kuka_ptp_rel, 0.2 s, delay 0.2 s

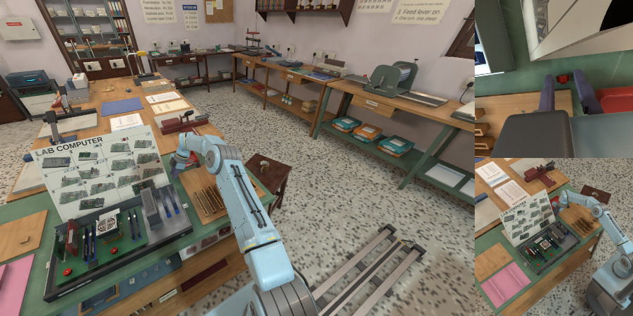R joints 13 70 27 47 -18 82 -120, 753 49 26, -4 51 -86, 100 3 -2, 29. Torso joints 447. Base. Camera 13 139 667, 67 -41 -62, -52 -85 0

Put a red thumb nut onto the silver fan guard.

PTP_REL {A1 -0.09, A2 0.19, A3 -0.03, A4 -0.37, A5 -0.08, A6 0.19, A7 -0.07}
